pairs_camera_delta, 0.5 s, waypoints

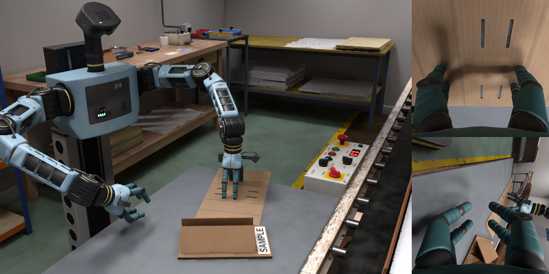R -200 206 1286, 54 30 78, 36 -93 12, 27, tips 19 -22 131, 19 22 131, -19 22 131, -19 -22 131. L 94 171 1479, 2 93 36, -23 35 -91, 112, tips 19 66 131, 19 -66 131, -19 -66 131, -19 66 131. Base. Camera 708, -2 -93 -36

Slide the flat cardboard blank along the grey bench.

R: position x=+0 y=+0 z=+0 grip=+1 thumb thumb_x=+0 thumb_y=+0 thumb_z=-1 index index_x=+0 index_y=+0 index_z=+0 middle middle_x=+0 middle_y=+0 middle_z=+0 ring ring_x=+0 ring_y=+0 ring_z=+0 | L: position x=-61 y=-2 z=+26 rotation rx=+0.4 ry=+7.5 rz=+3.2 index index_x=+0 index_y=+0 index_z=+0 middle middle_x=+0 middle_y=+0 middle_z=+0 ring ring_x=+0 ring_y=+0 ring_z=+0 | base forward=+0 left=+0 turn_left=+0.0
